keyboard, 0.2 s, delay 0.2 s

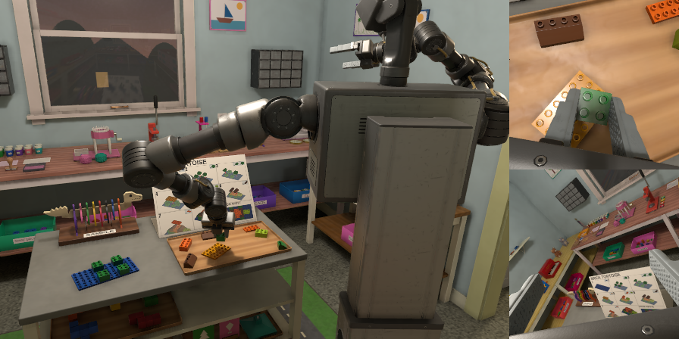R 295 43 1368, -82 16 54, 56 43 71, 110. L -107 663 1250, 4 84 55, 100 0 -7, 30. Base. Camera 738, 1 31 95, 100 -2 0

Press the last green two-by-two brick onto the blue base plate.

L> a46 r2 s21 q5 x29
